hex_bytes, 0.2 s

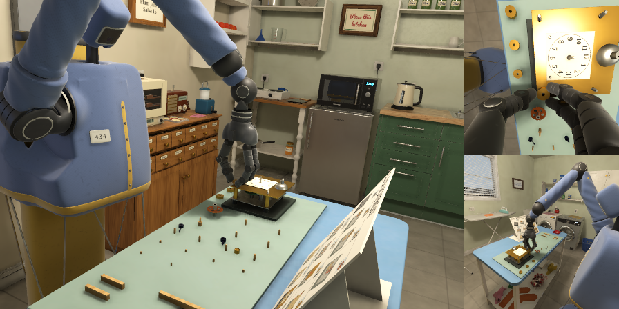R 41 368 1077, 0 100 -1, 83 0 -55, 16, tips 0 -21 177, 15 18 178, -15 18 178. Base. Camera 472, 2 26 96, 100 -8 0

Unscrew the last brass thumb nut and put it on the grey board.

8127FD7E5806805B54D588007D280180083D801800834801800800800
